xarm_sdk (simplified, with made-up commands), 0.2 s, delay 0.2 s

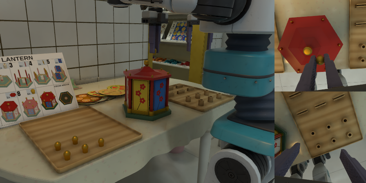R 368 -289 289, 0 0 -100, -56 -83 0, 100. L 446 -30 291, -1 1 -100, 0 -100 -1, 20. Base. Camera -203 745 391, 67 -69 -28, -71 -70 1
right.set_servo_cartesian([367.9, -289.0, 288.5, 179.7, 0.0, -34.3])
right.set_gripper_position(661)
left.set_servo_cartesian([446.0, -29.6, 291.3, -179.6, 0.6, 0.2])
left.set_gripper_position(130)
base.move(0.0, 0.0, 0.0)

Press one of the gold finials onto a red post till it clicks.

right.set_servo_cartesian([367.9, -289.1, 288.6, 179.8, 0.1, -34.3])
left.set_servo_cartesian([452.7, -91.4, 266.3, -179.9, 0.0, 0.1])
left.set_gripper_position(0)
